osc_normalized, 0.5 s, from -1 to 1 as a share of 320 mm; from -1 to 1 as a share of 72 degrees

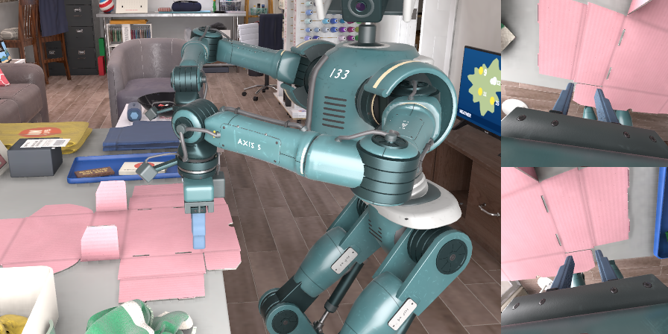R 407 -111 69, 2 12 -99, -16 -98 -12, 40. L 466 237 69, -1 -12 -99, -17 -98 12, 40. Base. Camera 649 1105 485, -29 -90 -32, -95 31 0

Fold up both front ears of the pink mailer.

[-0.102, 0.011, -0.058, 0.000, 0.000, 0.000, 0.27, -0.099, 0.024, -0.056, 0.000, 0.000, 0.000, 0.28, 0.000, 0.000, 0.000]
